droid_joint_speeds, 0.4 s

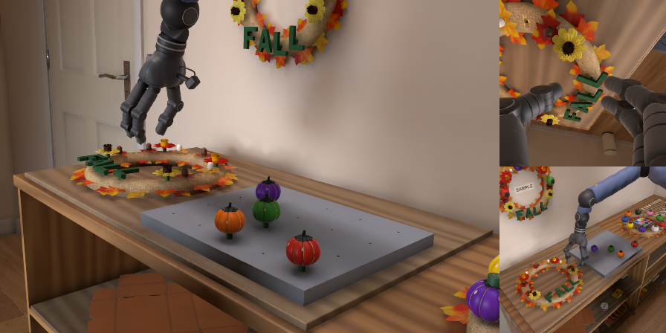R joints 99 36 -107 108 -58 8 -14, 743 -49 164, 3 33 -94, -100 5 -1, 54, tips 0 -39 177, 15 38 178, -15 38 178. Torso joints 750. Camera -162 -802 372, 85 47 -24, 49 -87 3

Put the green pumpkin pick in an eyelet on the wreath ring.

[0.13, 0.45, -0.14, 0.14, -0.09, 0.21, -0.68, 0.64, 0.000, 0.000, 0.000, 0.000, 0.000, 0.000, 0.000, 0.000, 0.000, -0.004]
